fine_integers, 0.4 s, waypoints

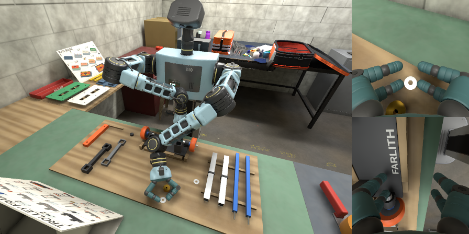R 274 52 59, 5 8 -100, -100 0 -5, 85, tips 19 -50 131, 19 50 131, -19 50 131, -19 -51 131. L 631 93 24, 71 40 -57, 49 -87 0, 22, tips 18 19 109, 19 -19 109, -19 -19 109, -19 19 109. Base. Camera 927 222 652, -78 -24 -58, -31 95 3
27350,5231,5870,-21573,21619,297,8453,1858,-5045,13106,1857,5029,13121,-1857,5017,13130,-1857,-5068,13061,63105,9346,2398,-25075,-6634,-13107,2153,1814,1851,10921,1857,-1922,10932,-1857,-1898,10896,-1857,1937,10910,0,0,0

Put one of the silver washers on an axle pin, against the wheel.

27440,5307,5832,-21596,21613,374,8467,1858,-5062,13104,1857,5057,13118,-1857,5006,13131,-1857,-4966,13067,63062,9288,2240,-25089,-6711,-12989,702,1814,1063,10922,1857,-1159,10930,-1857,-1146,10891,-1857,1190,10903,11,32,3
